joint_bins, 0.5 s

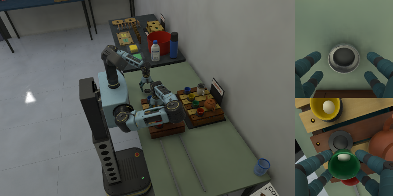R joints 109 21 -104 123 102 -76 116, 310 -15 986, 0 -1 -100, 95 -31 0, 34, tips 18 -25 131, 19 26 131, -19 26 131, -19 -26 131. L joints 74 93 -93 133 -102 76 40, 324 338 895, 0 -1 -100, 100 -3 0, 71, tips 19 44 131, 19 -44 131, -19 -44 131, -19 44 131. Torso joints 712. Base. Camera 46 -969 2072, 15 70 -70, 97 -25 -4

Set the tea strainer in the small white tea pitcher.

122 120 123 123 120 132 132 44 128 128 128 128 128 128 128 128 128 128 128 128 128 128 128 128 128 128 128 164 128 128 128 128 128 128 128 128 128 128 128 128 128 128 128 128
